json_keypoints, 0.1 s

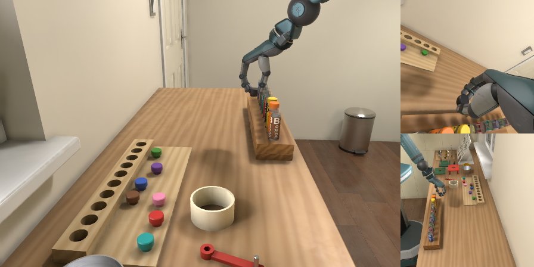R 543 -57 179, 0 0 -100, 99 -15 0, 21, tips 15 29 125, 24 65 125, 6 65 126. Base. Camera 257 750 394, 46 -80 -39, -87 -50 -1
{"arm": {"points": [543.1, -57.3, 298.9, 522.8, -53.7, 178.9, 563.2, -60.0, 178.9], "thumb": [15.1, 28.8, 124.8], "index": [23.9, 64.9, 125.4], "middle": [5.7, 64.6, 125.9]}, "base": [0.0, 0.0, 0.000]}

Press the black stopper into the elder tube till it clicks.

{"arm": {"points": [528.0, -109.4, 297.0, 516.0, -106.3, 177.0, 541.1, -113.0, 177.1], "thumb": [16.6, 44.4, 119.6], "index": [22.6, 56.7, 123.1], "middle": [5.6, 57.0, 122.6]}}
